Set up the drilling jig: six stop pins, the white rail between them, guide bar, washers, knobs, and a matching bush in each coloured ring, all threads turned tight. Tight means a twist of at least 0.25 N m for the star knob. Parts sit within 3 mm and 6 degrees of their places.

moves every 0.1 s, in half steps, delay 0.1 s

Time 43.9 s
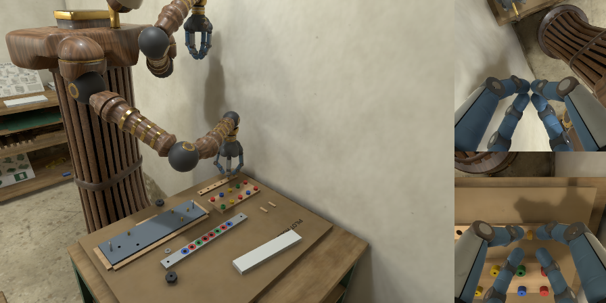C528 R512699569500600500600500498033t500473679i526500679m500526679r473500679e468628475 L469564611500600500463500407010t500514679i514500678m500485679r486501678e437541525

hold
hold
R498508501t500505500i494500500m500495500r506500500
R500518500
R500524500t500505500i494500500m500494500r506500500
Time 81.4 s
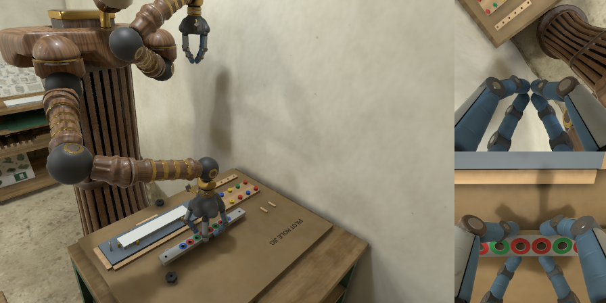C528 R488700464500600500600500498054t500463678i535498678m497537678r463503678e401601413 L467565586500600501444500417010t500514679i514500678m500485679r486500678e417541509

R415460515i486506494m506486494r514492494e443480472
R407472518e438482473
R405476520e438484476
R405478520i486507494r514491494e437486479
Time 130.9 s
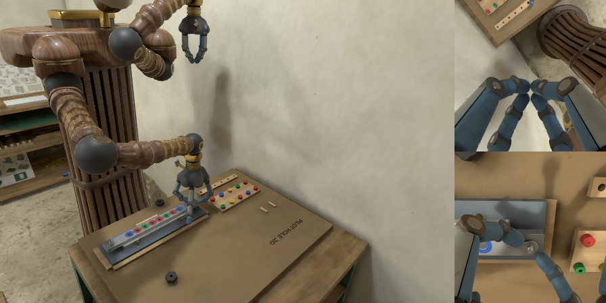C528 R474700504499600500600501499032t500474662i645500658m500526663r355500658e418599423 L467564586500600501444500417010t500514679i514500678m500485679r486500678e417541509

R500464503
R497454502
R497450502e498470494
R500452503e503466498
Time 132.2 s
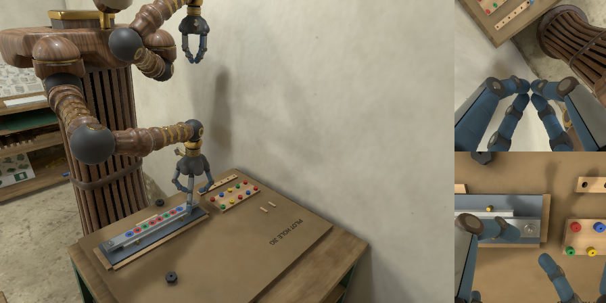C528 R474685504500600500600500499075t500452677i636500665m500546676r363500665e418591421 L467564586500600501444500417010t500514679i514500678m500485679r486500678e417541509

Rt500440503i474500514m500559504r527500514
Rt500463496m500542496
Rm500521496
hold
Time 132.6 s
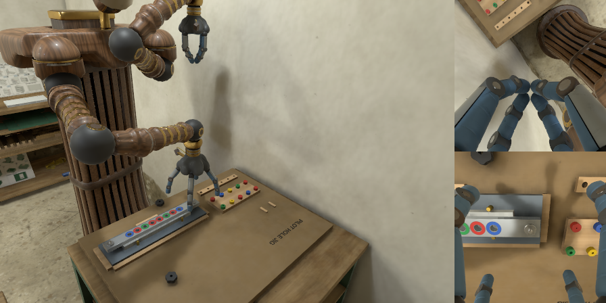C528 R474685504500600500600500499195t500391679i611500679m500607679r389500678e418591421 L467564586500600501444500417010t500514679i514500678m500485679r486500678e417541509

hold
hold
R491500504500492500500t500510500i494500500m500494500r506500500
R482502506500484500500t500514500i488500500m500489500r512500500
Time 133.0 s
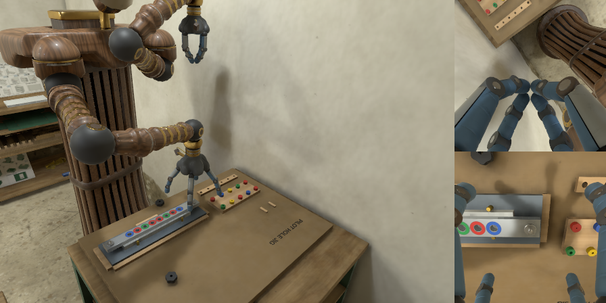C528 R474685504500600500600500500195t500391679i610500679m500610679r390500679e418591421 L467564586500600501444500417010t500514679i514500678m500485679r486500678e417541509

R480504507499482498500m500488500r512500500
R480504507499482498500t500507500i490500500m500489500r511500500
R480502507500482500500t500505501i489500500m500489500r511500500
R480502507500482500500t500504500i489500500m500489500r511500500
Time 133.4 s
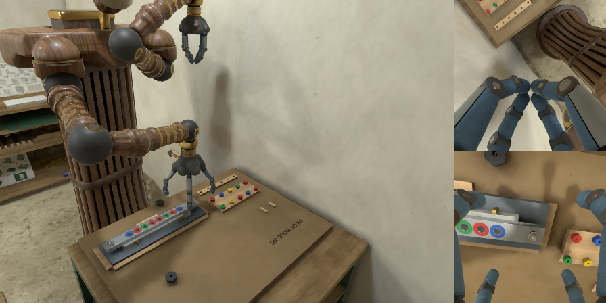C528 R469687505500600500599500516167t500406679i594500679m500593679r407500679e416591420 L467564586500600501444500417010t500514679i514500678m500485679r486500678e417541509

R480502507500480500500t500505500i490500500m500489500r511500500
R480504507498480501500t500506500i489500500m500489500r511500500
R480504507498482501500t500507500i489500500m500489500r512500500e499494498
R480502507500482500500t500508500i489500500m500489500r512500500e497494500
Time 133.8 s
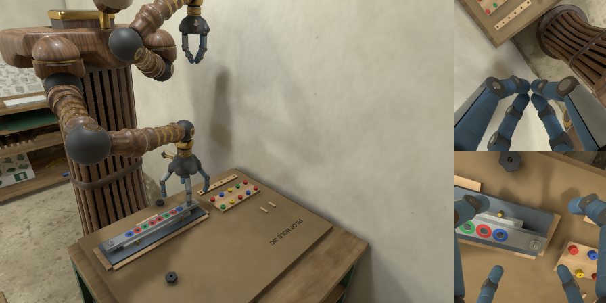C528 R465687506500600499596500529149t500412679i582500679m500581679r419500679e415590420 L467564586500600501444500417010t500514679i514500678m500485679r486500678e417541509

R480502507500482500500t500509500i489500500m500489500r512500500e496496498
R479504508500482500500t500509500i489500500m500488500r512500500e500496500
R480504507500482500500t500509500i489500500m500488500r512500500
R480502507501480502500t500509500i488500500m500488500r512500500
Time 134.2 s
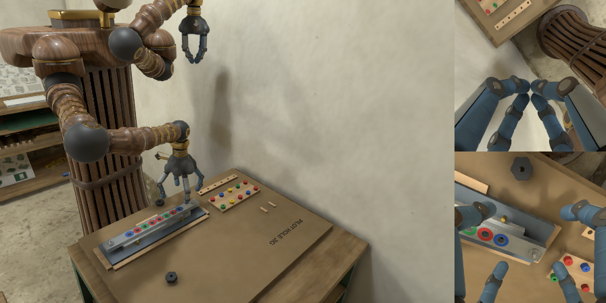C528 R461689507501600499590500543125t500423679i569500679m500568679r434500679e415589419 L467565586500600501444500417010t500514679i514500678m500485679r486500678e417541509

R480502507500480500500t500510500i488500500m500488500r512500500
R480504507500482500500t500512500i487500500m500487500r512500500
R480502507498482501500t500512500i487500500m500487500r513500500
R480502507498482501500t500512500i487500500m500487500r513500500
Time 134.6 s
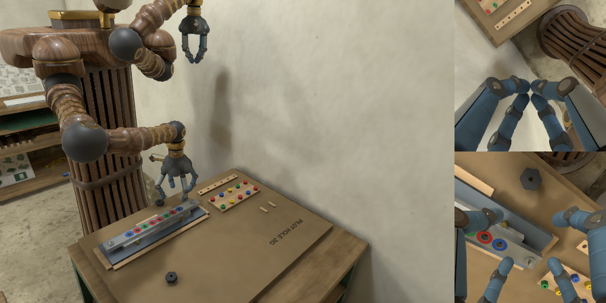C528 R456689508500600500582500557092t500439679i553500679m500551679r450500679e414588419 L467564586500600501444500417010t500514679i514500678m500485679r486500678e417541509

R480504507500482500500t500513500i488500500m500493500r506500500
R480504507500480500500t500513500i494500500m500494500r506500500
R480502507500480500500t500513500i495500500m500496500
R479502508500482500500t500502499i494500498m500494498r506500498
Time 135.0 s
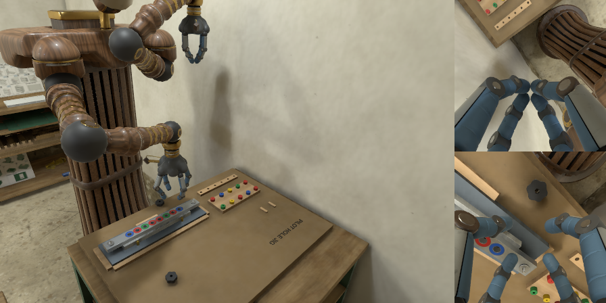C528 R452690509500600500573500568070t500453679i542500679m500543679r458500679e414588419 L467564586500600501444500417010t500514679i514500678m500485679r486500678e417541509

R480504507500482500500t500505497i489500496m500489496r511500496e501492502
R481504509500482500500t500502500i498500500m500499500r501500500
R481502509500482500500t500507499i495500499m500495499r505500499
R480504507498480501500t500509498i491500497m500491497r509500497
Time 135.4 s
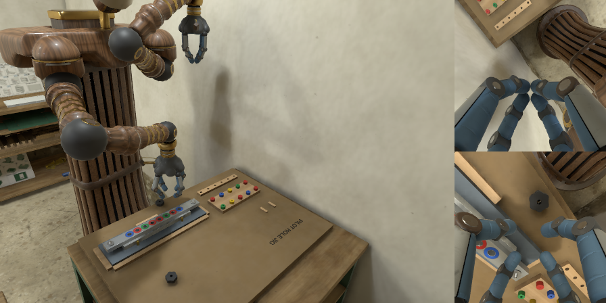C528 R448691510501600500563500578058t500459678i536500678m500536677r464500677e414586419 L467564586500600501444500417010t500514679i514500678m500485679r486500678e417541509

R479504505498480501500t500500501i504500501m500504501r496500501
R480504507501482502500
R480504507500482500500
R480506507500482500500
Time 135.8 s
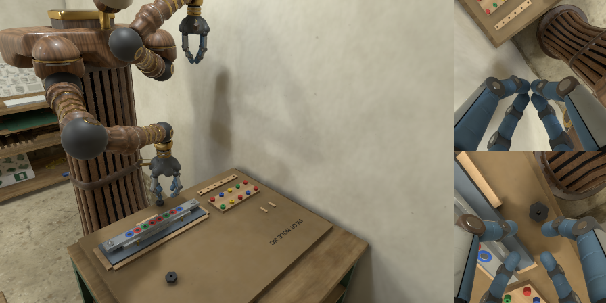C528 R443692511500600500549500587059t500460679i538500679m500539678r462500678e414586419 L467564586500600501444500417010t500514679i514500678m500485679r486500678e417541509

R481508509500482500500
R483508507500480500500
R482508506500480500500
R484510505498482501500e507492502
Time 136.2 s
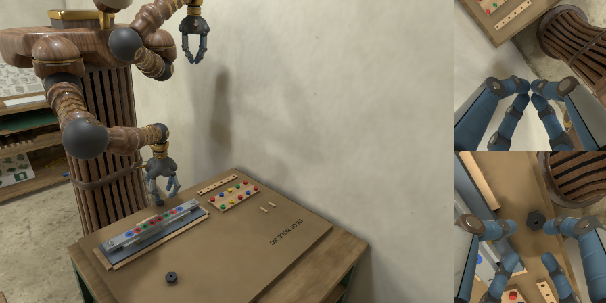C528 R439694512500600500537500593060t500460679i539500679m500540679r461500678e415586419 L467564586500600501444500417010t500514679i514500678m500485679r486500678e417541509

R486512505498482501500
R488514507500482500500
R488516507500482500500
R491516504500480500500
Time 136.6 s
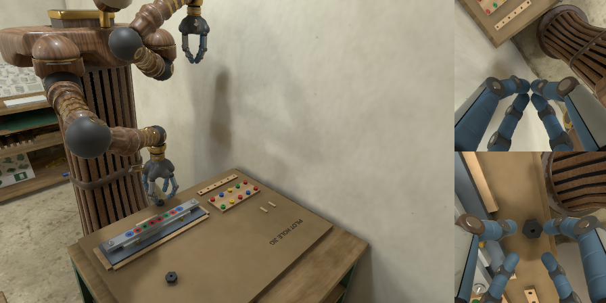C528 R436697513500600500523500597060t500460679i539500679m500540679r461500678e416586420 L467564586500600501444500417010t500514679i514500678m500485679r486500678e417541509

R495516504500482500500
R497516502500484500500
R497510502
hold
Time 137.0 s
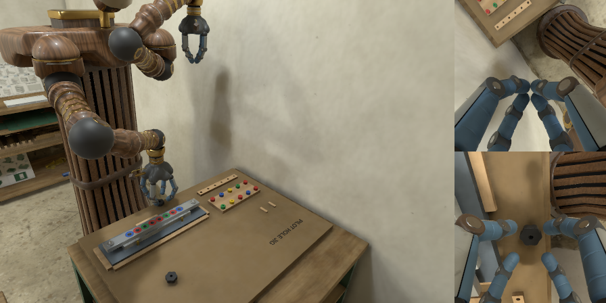C528 R435701513500600500510500599060t500460679i539500679m500540679r461500678e418587421 L467564586500600501444500417010t500514679i514500678m500485679r486500678e417541509

hold
R499506506t500503500i497500500m500498500r502500500
R499516506t500505500i495500500m500496500r504500500
R501518504t500505500m500496500
R500516503t500505500i495500500m500496500r504500500
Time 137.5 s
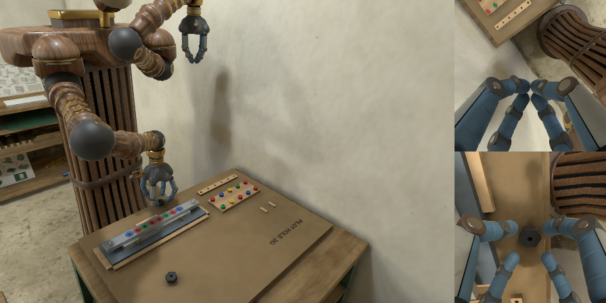C528 R435703513500600500511500599056t500462679i537500679m500538679r462500679e418589421 L467564586500600501444500417010t500514679i514500678m500485679r486500678e417541509

R500514503t500505500i495500500m500496500r504500500
R500512503t500505500i495500500m500496500r504500500
R500510503t500505500i495500500m500495500r504500500
R500508503t500505500i495500500m500495500r504500500
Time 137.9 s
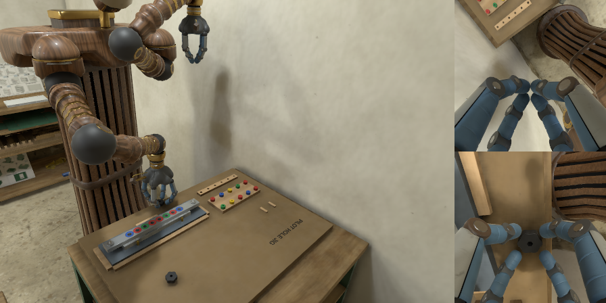C528 R435707513500600500511500599044t500469679i531500679m500533679r467500679e418592422 L467564586500600501444500417010t500514679i514500678m500485679r486500678e417541509

Rt500505500i495500500m500495500r504500500
Rt500505500i495500500m500495500r504500500
Rt500500499i499500500m500501500r505500500
Rt500504498i495500497m500495498r504500498
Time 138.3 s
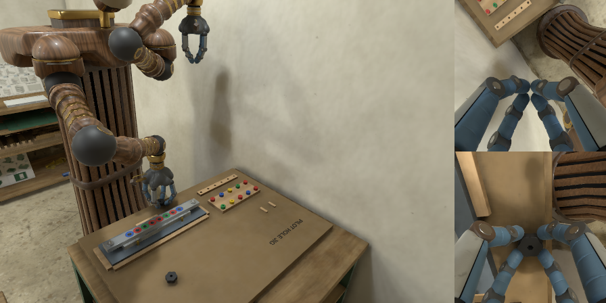C528 R435708513500600500510500599036t500474680i527500680m500530680r470500679e418592422 L467564586500600501444500417010t500514679i514500678m500485679r486500678e417541509

Rt500509496i488500494m500488494r510500495
R500498503t500512495i483500492m500483492r514500493
R500482503500498500500t500509496i487500494m500487494r511500494
R504466502500494500500t500508496e506462501
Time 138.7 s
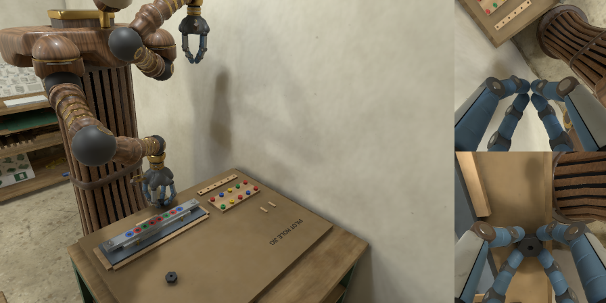C528 R435707513500600500510500599034t500475679i526500679m500529679r472500678e418591422 L467564586500600501444500417010t500514679i514500678m500485679r486500678e417541509

R528454497500484500500m500487494r511500495
R551448492500474500500i487500494m500486494r512500495
R567450486498468501500t500510495i485500493m500484493r513499494
R575454485498466501500t500511495i484500492m500483492r515499493
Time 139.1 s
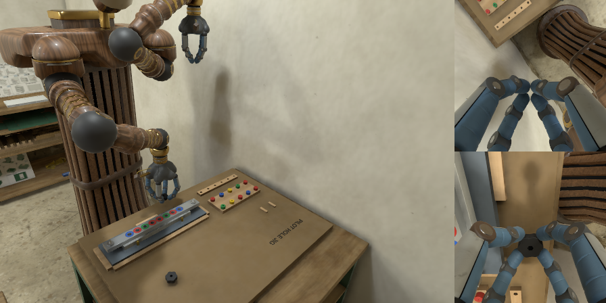C528 R443697511500600500495500600034t500475679i526500679m500529679r472500678e421576423 L467564586500600501444500417010t500514679i514500678m500485679r486500678e417541509

R580456484500466500500t500511494i483500491m500482491r516500492
R580456484500466500500e507450512
R579456482500466500500i483501491e507456512
R575458485500468500500e507466510
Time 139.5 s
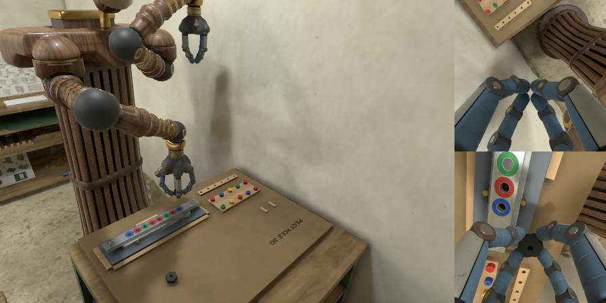C528 R461687507499600500469500595034t500475678i526500678m500528678r472500678e423565426 L467565586500600501444500417010t500514679i514500678m500485679r486500678e417541509

R563466488502472499500e506478508
R547476490500480497500
R525486497499490498500
hold
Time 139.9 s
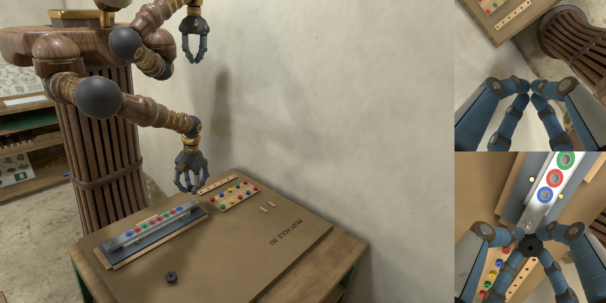C528 R473681504500600500453500588034t500475678i526500678m500528678r472500678e424561428 L467565586500600501444500417010t500514679i514500678m500485679r486500678e417541509

hold
hold
hold
hold
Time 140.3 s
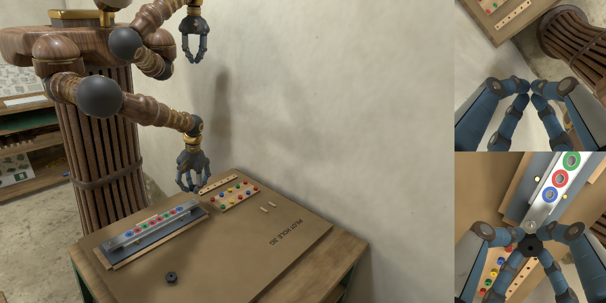C528 R474681504500600500452500587034t500475678i526500678m500528678r472500678e424561428 L467564586500600501444500417010t500514679i514500678m500485679r486500678e417541509

R498500501
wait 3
R498506501
R497512500
R498516501
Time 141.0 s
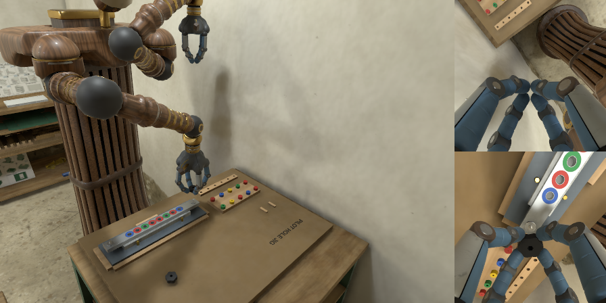C528 R474682504500600500452500587034t500475678i526500678m500528678r472500678e424562428 L467564586500600501444500417010t500514679i514500678m500485679r486500678e417541509

R500520503
R500522503
R500522503
R500522503i483502491m499482491r516499492e505514504
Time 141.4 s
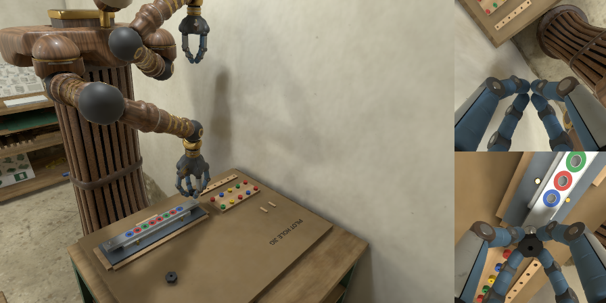C528 R474687504500600500452500588034t500475678i526500678m500528678r472500678e425566428 L467564586500600501444500417010t500514679i514500678m500485679r486500678e417541509

R500520503e505510504
R500514503
R498508501
R498508501
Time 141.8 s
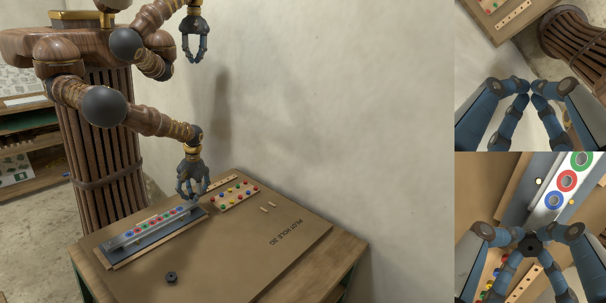C528 R474691504500600500452500588034t500475678i525501678m500528678r472500678e426568428 L467564586500600501444500417010t500514679i514500678m500485679r486500678e417541509

R500506503
hold
hold
hold
R498502501
